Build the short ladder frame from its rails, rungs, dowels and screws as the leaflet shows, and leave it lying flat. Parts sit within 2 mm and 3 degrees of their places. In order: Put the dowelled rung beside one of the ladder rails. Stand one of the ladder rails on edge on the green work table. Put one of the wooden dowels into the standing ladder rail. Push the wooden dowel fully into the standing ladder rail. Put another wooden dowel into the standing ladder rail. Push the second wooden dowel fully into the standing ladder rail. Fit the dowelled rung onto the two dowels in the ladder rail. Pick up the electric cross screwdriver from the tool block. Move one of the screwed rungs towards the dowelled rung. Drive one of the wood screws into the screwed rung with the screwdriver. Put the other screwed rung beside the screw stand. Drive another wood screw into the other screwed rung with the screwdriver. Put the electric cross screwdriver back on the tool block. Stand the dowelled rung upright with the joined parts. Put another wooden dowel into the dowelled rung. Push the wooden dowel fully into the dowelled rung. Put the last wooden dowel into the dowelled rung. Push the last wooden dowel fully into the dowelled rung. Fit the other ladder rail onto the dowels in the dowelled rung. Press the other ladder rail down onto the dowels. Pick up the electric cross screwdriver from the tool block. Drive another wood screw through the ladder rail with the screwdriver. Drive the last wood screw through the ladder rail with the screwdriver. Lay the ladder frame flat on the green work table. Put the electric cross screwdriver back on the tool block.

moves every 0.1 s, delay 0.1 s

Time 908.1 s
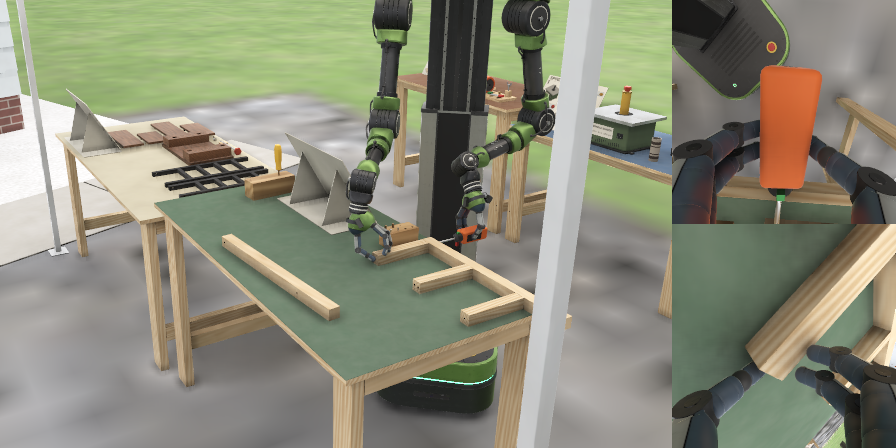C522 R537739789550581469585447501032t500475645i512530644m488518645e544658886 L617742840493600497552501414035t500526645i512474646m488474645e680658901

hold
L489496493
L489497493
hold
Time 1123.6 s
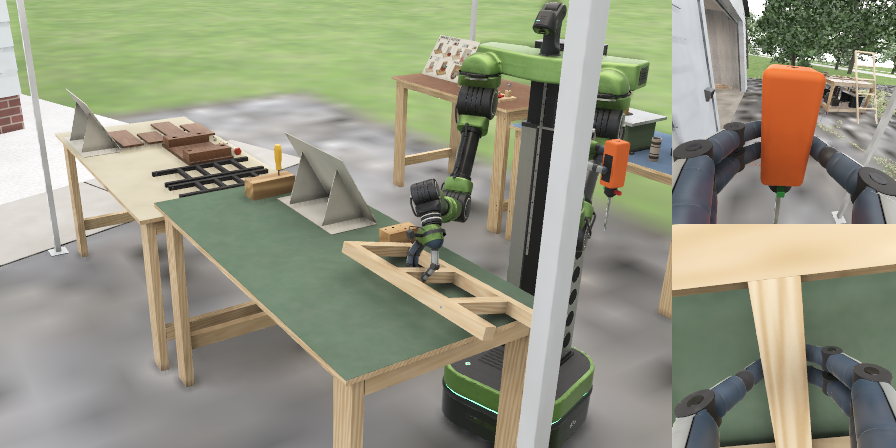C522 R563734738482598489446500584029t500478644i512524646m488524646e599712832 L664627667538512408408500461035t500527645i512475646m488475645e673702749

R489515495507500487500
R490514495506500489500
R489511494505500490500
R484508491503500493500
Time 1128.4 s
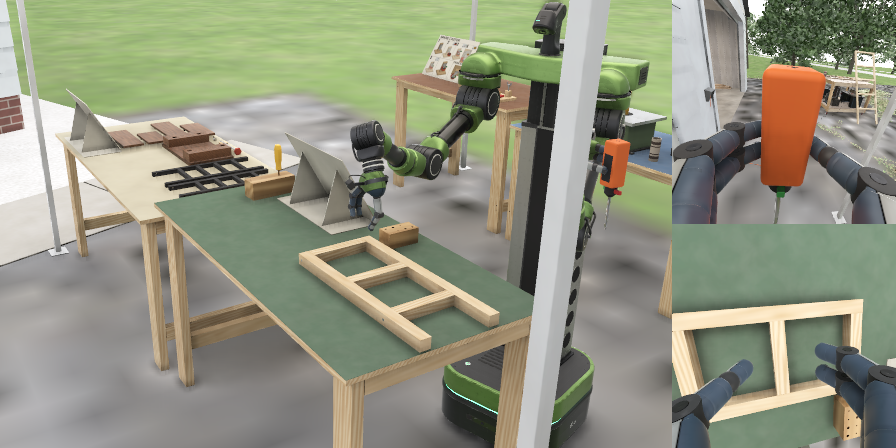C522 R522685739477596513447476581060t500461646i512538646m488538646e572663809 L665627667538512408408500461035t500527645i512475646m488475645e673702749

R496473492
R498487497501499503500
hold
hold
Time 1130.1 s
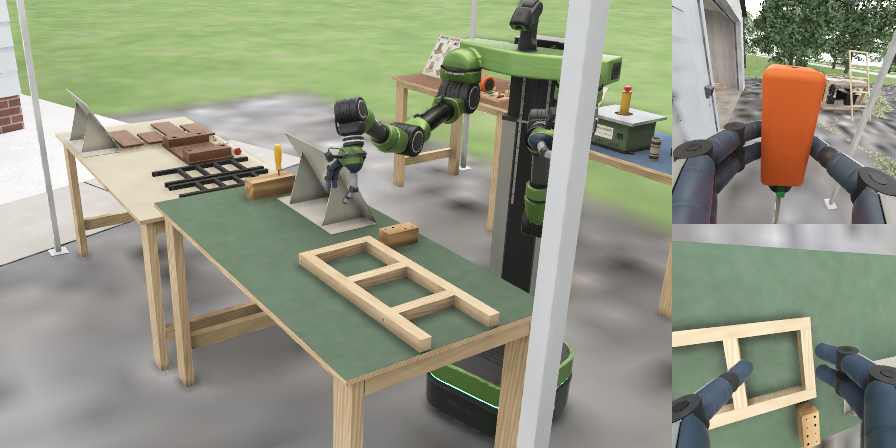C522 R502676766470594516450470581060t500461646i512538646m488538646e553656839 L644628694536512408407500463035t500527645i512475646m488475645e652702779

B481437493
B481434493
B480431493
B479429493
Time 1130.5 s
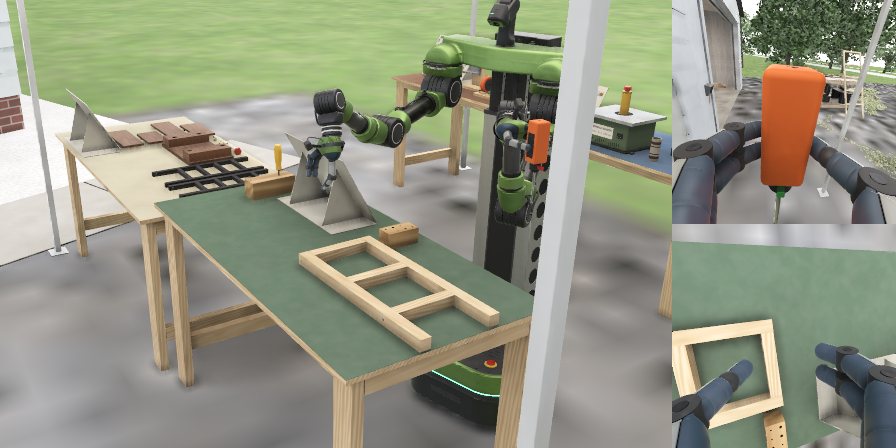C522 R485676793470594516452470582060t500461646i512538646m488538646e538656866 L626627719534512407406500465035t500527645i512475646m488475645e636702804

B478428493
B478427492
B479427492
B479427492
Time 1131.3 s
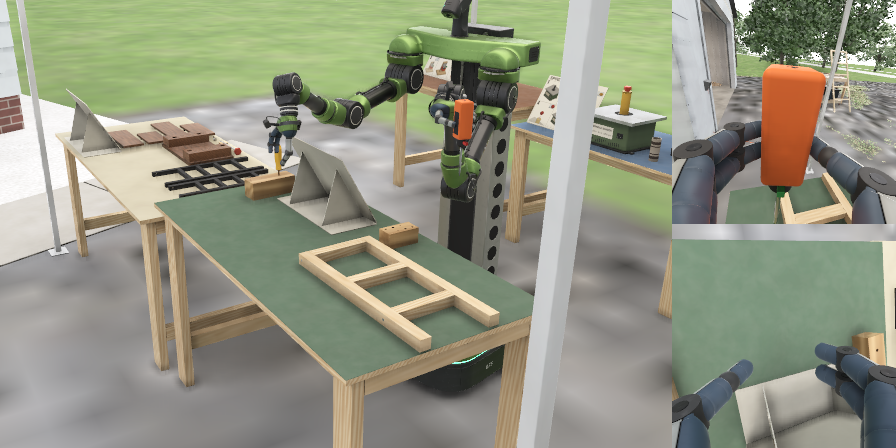C522 R450676856471594517455471584060t500461646i512538646m488538646e506656925 L588627775531512405405500469035t500527645i512475646m488475645e602702859

B481438493
B483442494
B485446494
B486451495
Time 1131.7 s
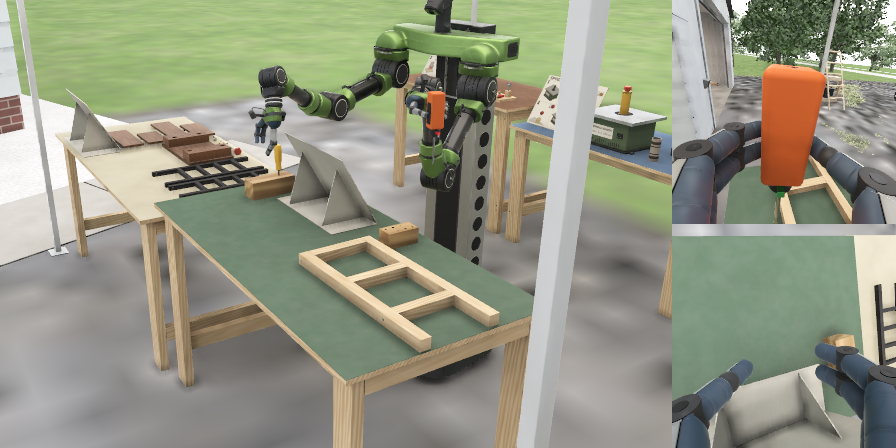C522 R436676883471594518457471585060t500461646i512538646m488538646e494656950 L573627799529512405404500471035t500527645i512475646m488475645e588702883

B487456495
B489461496
B490467497
B492474498
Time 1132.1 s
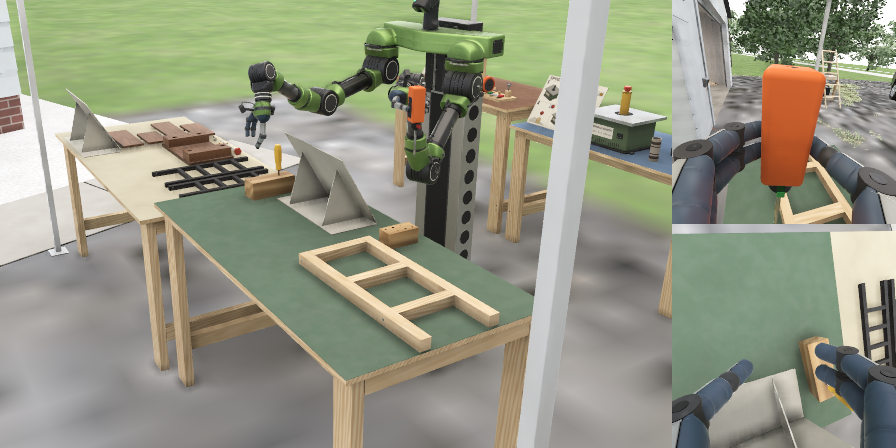C522 R427676902472594518458471586060t500461646i512538646m488538646e486656967 L562627817527512405404500472035t500527645i512475646m488475645e579702898

B494480498
B496486498
B498493499
B500496500
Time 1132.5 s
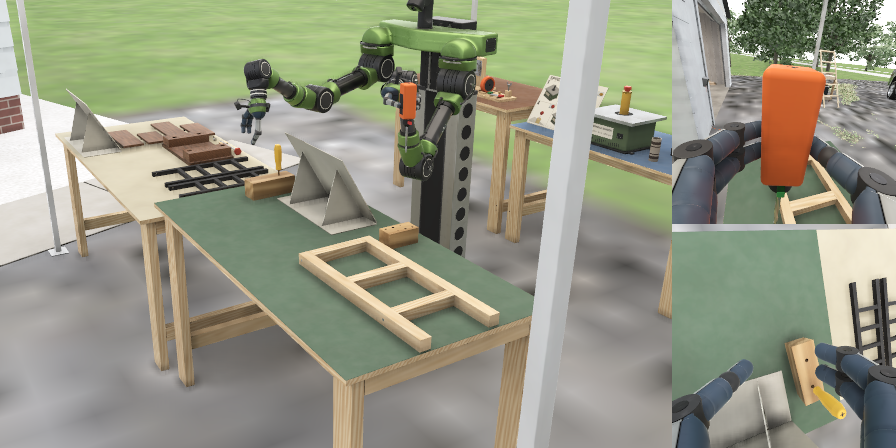C522 R423676910472594518458471586060t500461646i512538646m488538646e483656974 L557627824527512404404500473035t500527645i512475646m488475645e576702905

B500494499
B500487499
R500499504 B500480498
B500472497
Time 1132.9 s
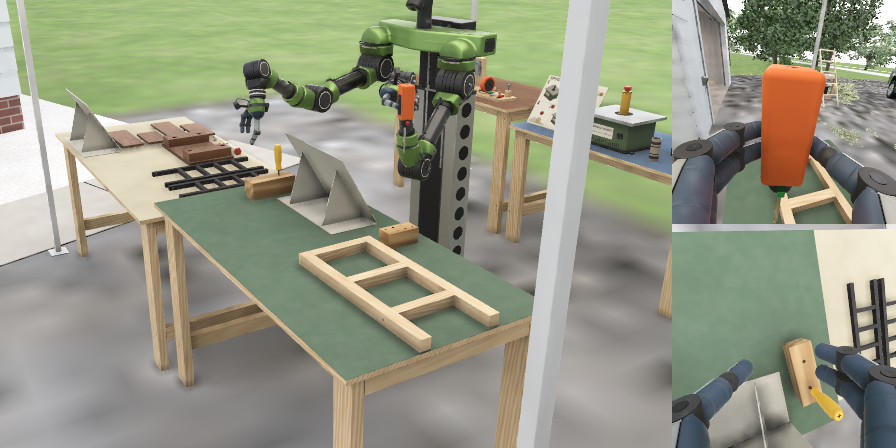C522 R420676913471594519459470586060t500461646i512538646m488538646e480656978 L555628826527512404404500473035t500527645i512475646m488475645e572702908

B499465496
B499459496
B499454495
B499449495
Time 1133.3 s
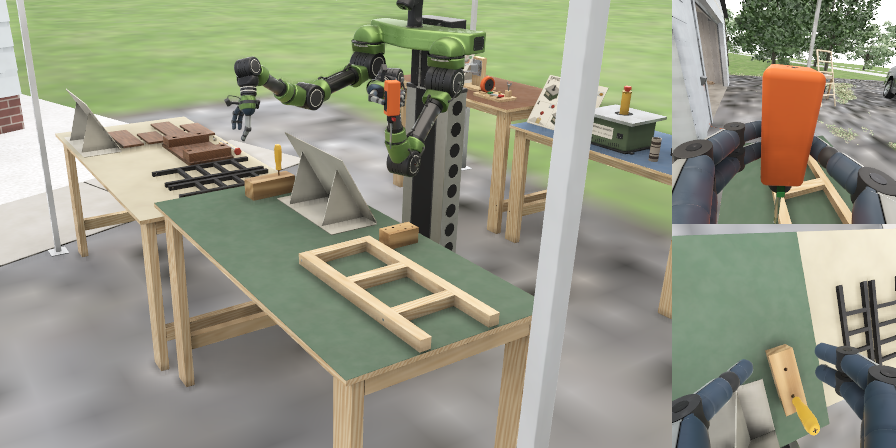C522 R410676926472594519460471587060t500461646i512538646m488538646e469656992 L543627839526512404403500474035t500527645i512475646m488475645e560702921

B499444494
Li500530487m500530486 B499439494
B499434493
B499431492
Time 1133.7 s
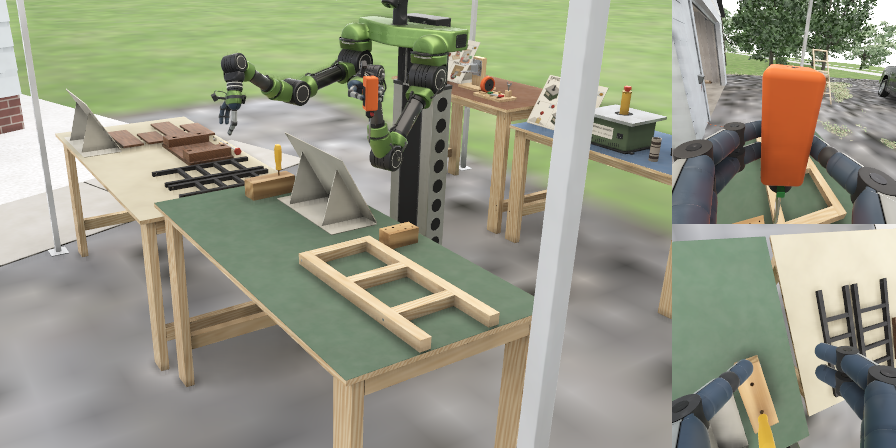C522 R393676948472594519461470587060t500461646i512538646m488538646e452656999 L525627857524512404403500476035t500528645i512475645m488475645e543702941

B499429492
B499427492
B499425492
B499424492
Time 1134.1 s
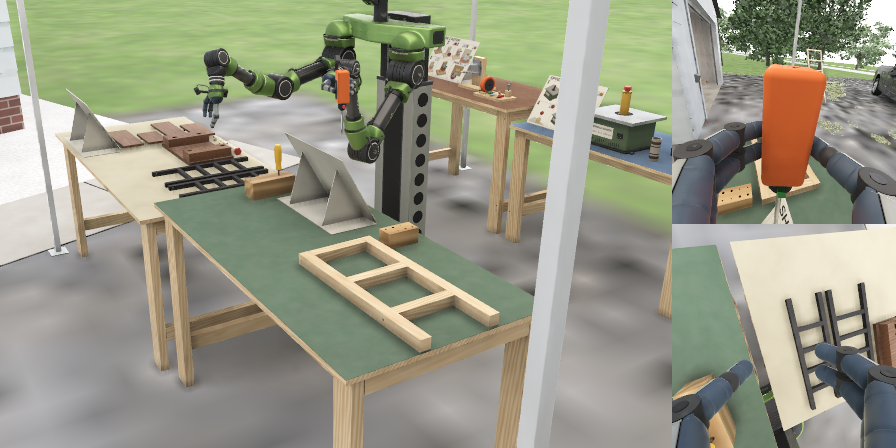C522 R372676975473594520463470588060t500461646i512538646m488538646e433656999 L501627882522512403402500478035t500528645i512475645m488476645e522702965

B499423492
B498424492
B498425492
B499427492
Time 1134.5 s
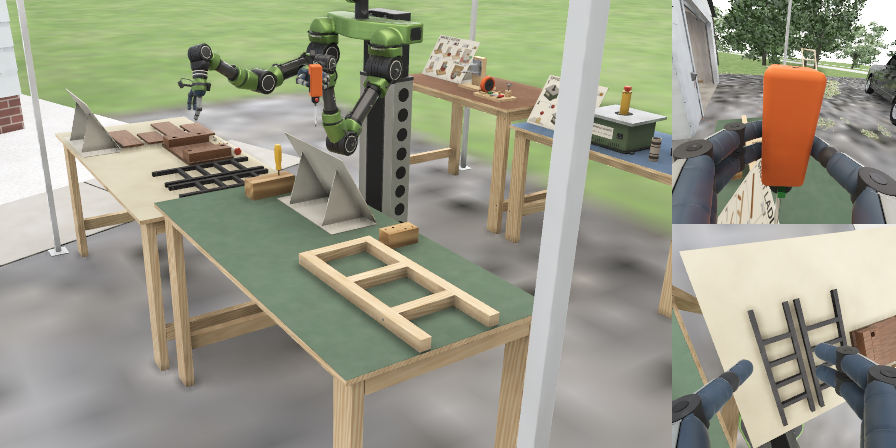C522 R350676999473594521465471589060t500461646i512538646m488538646e413656999 L478627909519512403402500480035t500528645i512475645m488476645e500702991

B499429492
B499433493
B499436493
B499440494
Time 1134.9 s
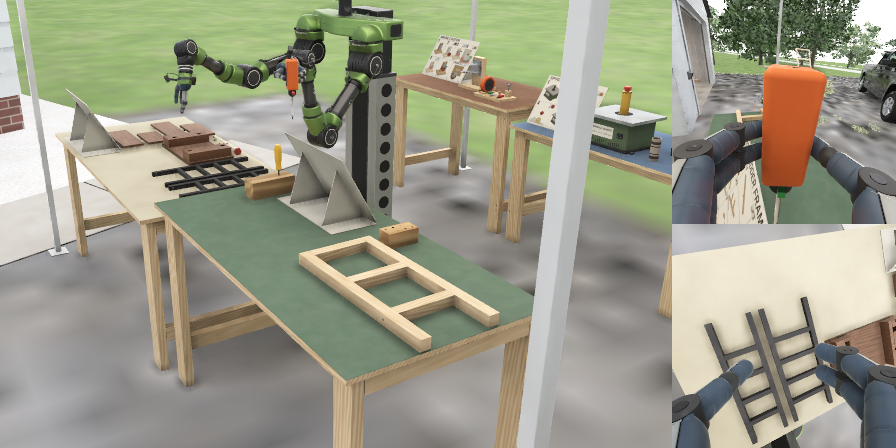C522 R332676999474594521467471590060t500461646i512538646m488538646e396656999 L457627934517512402402500483035t500528645i512476645m488476645e481702999

B499445494
B499450495
B499456495
B500462496
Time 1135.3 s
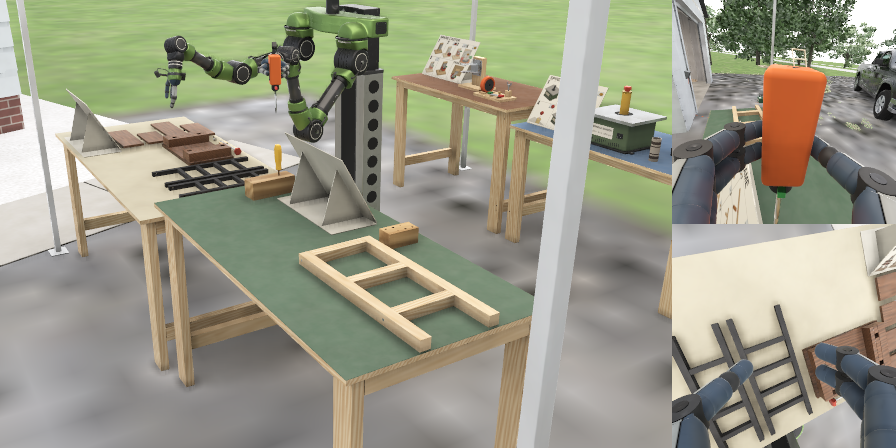C522 R317676999474594521469471590060t500461646i512538646m488538646e383656999 L441627954516512402401500484035t500528645i512476645m488476645e468702999

B500468496
B500474497
B500481498
B500488499
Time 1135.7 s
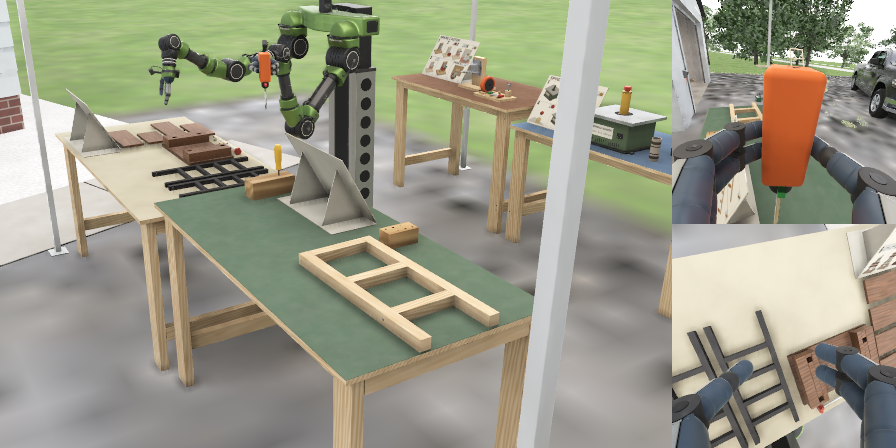C522 R309676999474594522469471591060t500461646i512538646m488538646e377656999 L432627965515512402401500485035t500528645i512476645m488476645e460702999

hold
hold
hold
hold
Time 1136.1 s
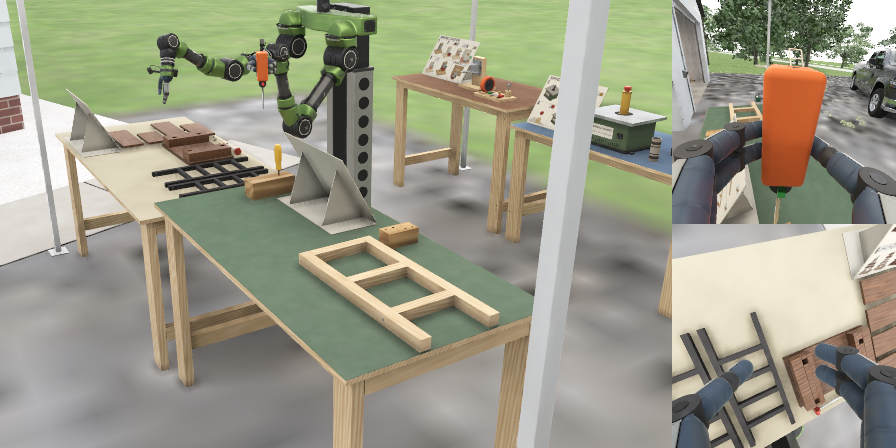C522 R308676999474594522470471591060t500461646i512538646m488538646e376656999 L431627966515512402401500485035t500528645i512476645m488476645e459702999

hold
hold
hold
hold
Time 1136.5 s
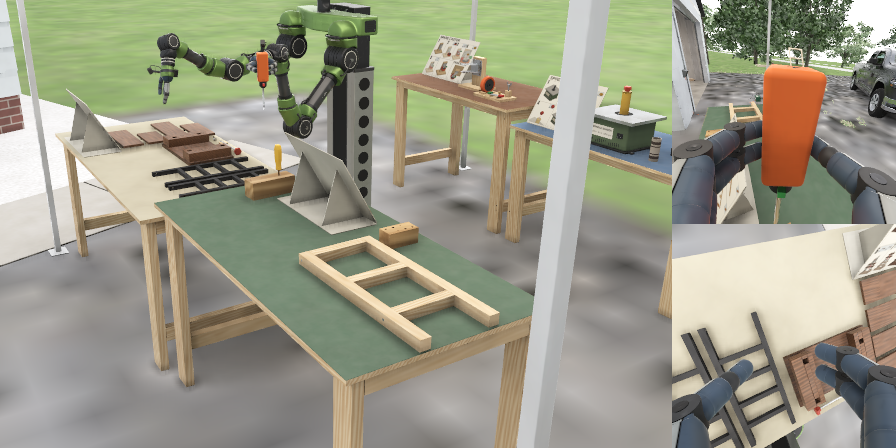C522 R308676999474594522470471591060t500461646i512538646m488538646e376656999 L431627966515512402401500485035t500528645i512476645m488476645e459702999

hold
L498507495503496500500
L494517489506492501500
L489530480510487501500
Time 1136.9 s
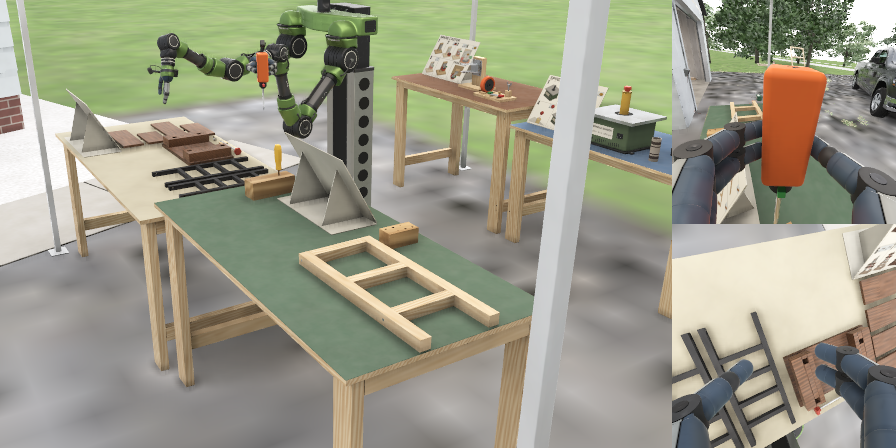C522 R309676999474594522470471591060t500461646i512538646m488538646e376656999 L430630964518515403402500482035t500528645i512476645m488476645e459702999

L486539475511484500500
L487546472511483500500
L489550472508483500500
L494552475505485500500t500464485i500529488m500529487
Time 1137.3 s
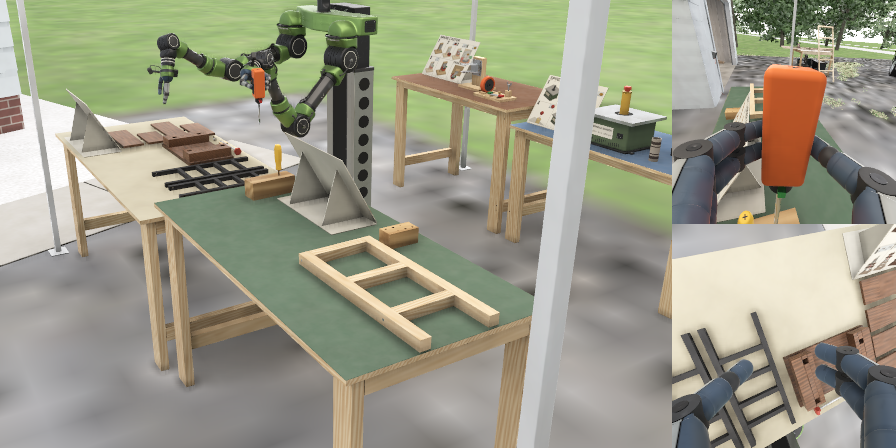C522 R308676999474594522470471591060t500461646i512538646m488538646e376656999 L426646955537527411407503463035t500528645i512476645m488476645e457701999

L497555478501486499500
L500558484497488499500
L502560488494490499500
L503560493491493498500
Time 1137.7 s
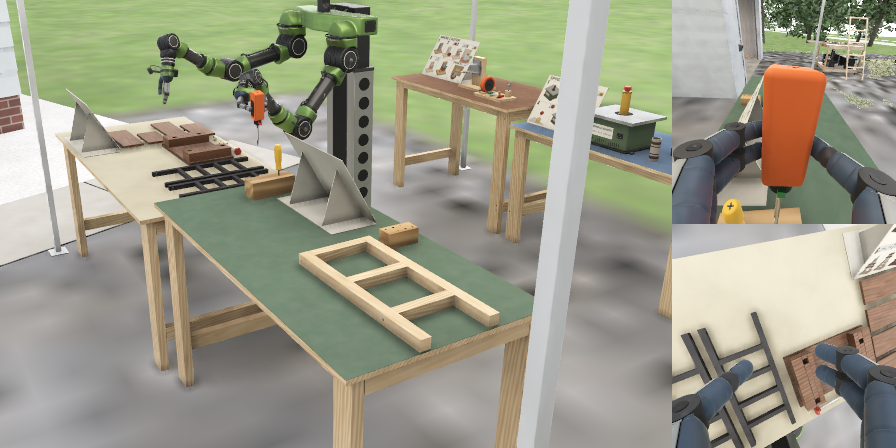C522 R309676999474594522470471591060t500461646i512538646m488538646e376656999 L426666948551526418414504449035t500528645i512476645m488476645e461706999

L503558497489496497500
L502550501489499497500
L501540504491501497500
L500523504
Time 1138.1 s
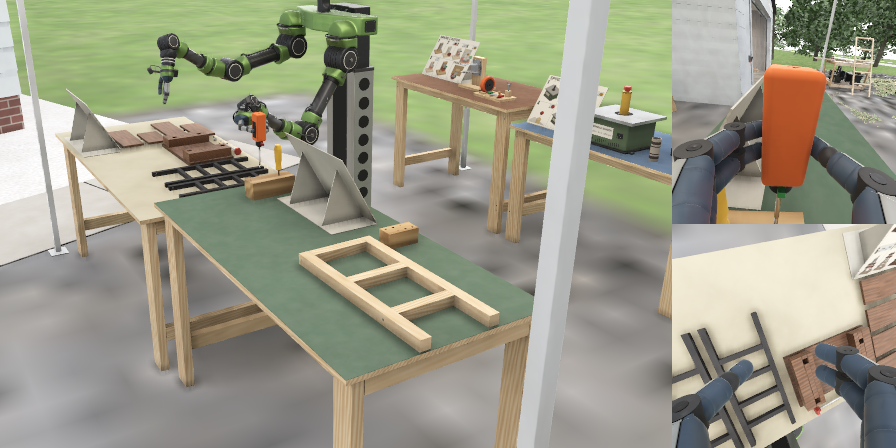C522 R309676999474594522470471591060t500461646i512538646m488538646e376656999 L427684947554514417416500446035t500528645i512476645m488476645e468715999

hold
hold
hold
L501504502
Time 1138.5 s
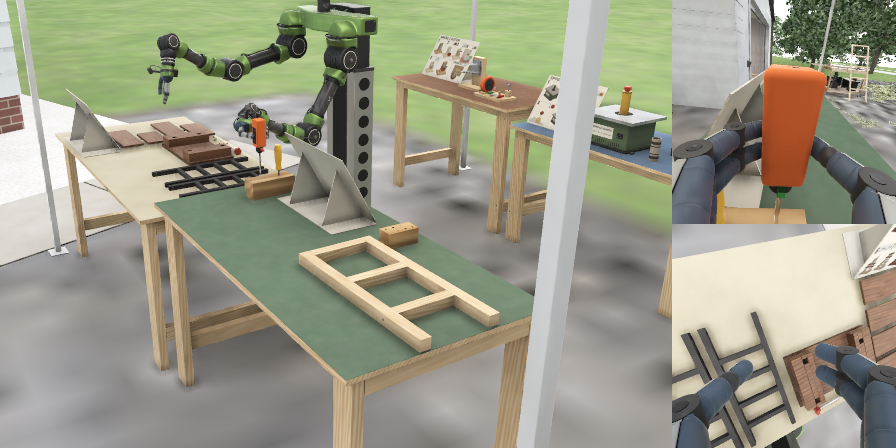C522 R309676999474594522470471591060t500461646i512538646m488538646e376656999 L427687947553512416416500446035t500528645i512476645m488476645e469716999

L501511502501500500500
L501516503
L500516502
L500515502
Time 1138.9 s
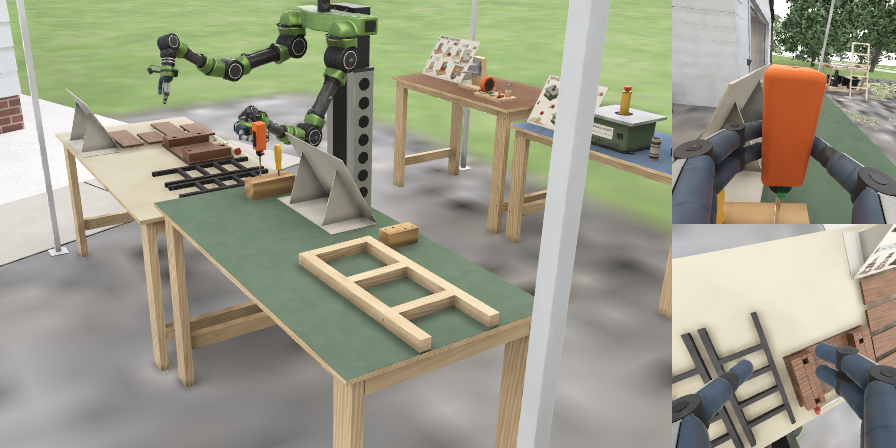C522 R309676999474594522470471591060t500461646i512538646m488538646e376656999 L427692947553513416416501446035t500528645i512476645m488476645e470717999

L500516502
L501521502
L501526502
L501527501
